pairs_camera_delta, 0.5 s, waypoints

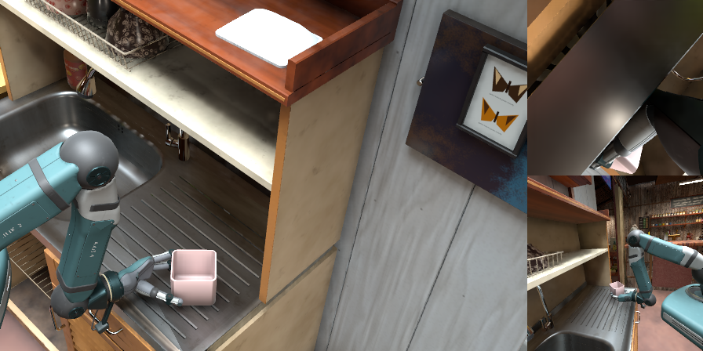R -176 229 1421, 98 20 3, 10 -64 76, 91, tips 15 -8 124, 21 98 125, 4 98 126. Camera 1994, 7 -73 -68

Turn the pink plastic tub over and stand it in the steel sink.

position x=+0 y=+0 z=+0 rotation rx=-0.2 ry=-0.1 rz=+0.1 grip=+5 thumb thumb_x=-1 thumb_y=-22 thumb_z=-12 index index_x=+0 index_y=+26 index_z=-13 middle middle_x=+0 middle_y=+27 middle_z=-13
